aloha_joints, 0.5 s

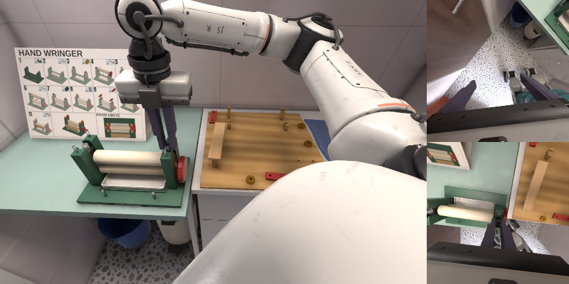R joints 101 52 -85 107 -79 101 107, 432 -237 1028, 0 0 -100, -77 -63 0, 14. L joints -12 129 43 110 135 -98 42, 335 286 1176, 0 0 -100, 0 -100 0, 128. Torso joints 359. Base. Head -48 42. Camera 126 -62 1334, 50 -55 -67, -74 -67 0
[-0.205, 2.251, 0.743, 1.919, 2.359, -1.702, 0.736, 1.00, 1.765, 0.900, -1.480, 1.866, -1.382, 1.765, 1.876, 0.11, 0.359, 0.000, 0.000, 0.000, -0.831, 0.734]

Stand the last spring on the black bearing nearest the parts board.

[-0.205, 2.251, 0.743, 1.919, 2.359, -1.702, 0.736, 1.00, 1.764, 0.900, -1.481, 1.869, -1.383, 1.763, 1.879, 0.19, 0.359, 0.000, 0.000, 0.000, -0.830, 0.734]
